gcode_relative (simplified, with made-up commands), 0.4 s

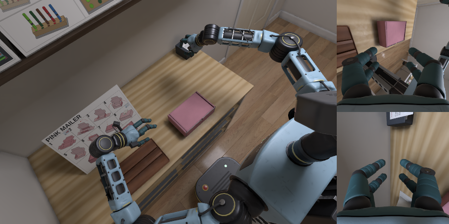R 716 -232 1054, 66 3 -75, -75 -4 -66, 29, tips 19 -23 131, 19 23 131, -19 22 132, -19 -22 132. L 483 232 1059, -2 -77 -64, -2 -64 77, 64, tips 18 40 131, 19 -40 131, -19 -40 131, -19 40 131. Base. Camera 177 307 1774, 38 -25 -89, -67 -74 -8

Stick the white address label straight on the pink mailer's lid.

T1 G91 G1 X0.2 Y-0.7 Z-0.3 A0.0 B0.0 C0.0 S29.6
T2 G91 G1 X0.2 Y-0.7 Z0.0 A0.0 B0.0 C0.0 S64.5
M100 (base) -0.9 -63.2 0.2
